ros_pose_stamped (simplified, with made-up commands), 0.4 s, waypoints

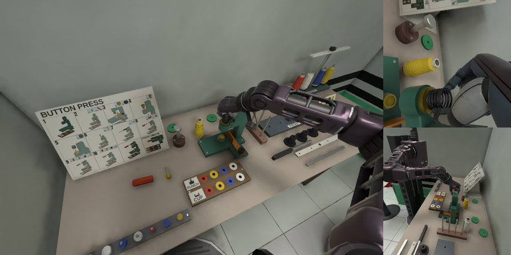R 539 -207 181, 31 -21 -93, 55 84 0, 15, tips 12 20 105, 12 56 105, 5 38 52, -8 35 47, -18 35 43. Base. Camera 129 -14 602, 66 -9 -75, -14 -99 0
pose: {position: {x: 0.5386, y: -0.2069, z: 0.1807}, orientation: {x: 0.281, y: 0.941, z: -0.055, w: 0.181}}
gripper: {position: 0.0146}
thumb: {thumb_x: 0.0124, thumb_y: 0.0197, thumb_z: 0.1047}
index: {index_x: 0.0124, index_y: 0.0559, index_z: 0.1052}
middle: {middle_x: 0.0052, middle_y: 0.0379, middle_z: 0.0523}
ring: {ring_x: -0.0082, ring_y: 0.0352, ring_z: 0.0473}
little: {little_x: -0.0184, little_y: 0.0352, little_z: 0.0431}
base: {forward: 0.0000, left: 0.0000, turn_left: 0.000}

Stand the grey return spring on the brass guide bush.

pose: {position: {x: 0.5386, y: -0.2070, z: 0.1770}, orientation: {x: 0.282, y: 0.941, z: -0.054, w: 0.181}}
gripper: {position: 0.0003}
thumb: {thumb_x: 0.0129, thumb_y: 0.0302, thumb_z: 0.1025}
index: {index_x: 0.0138, index_y: 0.0461, index_z: 0.1025}
middle: {middle_x: 0.0052, middle_y: 0.0374, middle_z: 0.0530}
ring: {ring_x: -0.0082, ring_y: 0.0349, ring_z: 0.0475}
little: {little_x: -0.0181, little_y: 0.0353, little_z: 0.0432}
